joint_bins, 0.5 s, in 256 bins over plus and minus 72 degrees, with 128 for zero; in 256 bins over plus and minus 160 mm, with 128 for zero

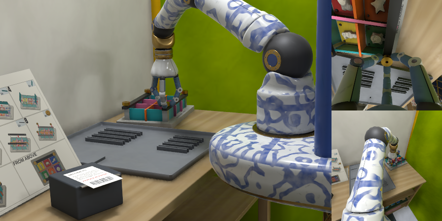R joints 24 58 -22 63 22 63 148, 553 -340 882, 0 1 -100, -97 25 0, 21, tips 0 -19 146, 18 9 147, -14 9 146. Torso joints 536. Base. Camera -246 1245 1286, 44 -87 -24, -90 -44 -4

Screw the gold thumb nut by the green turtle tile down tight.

128 128 128 127 128 128 129 45 128 120 131 140 133 133 120 135 132 128 128 128 128
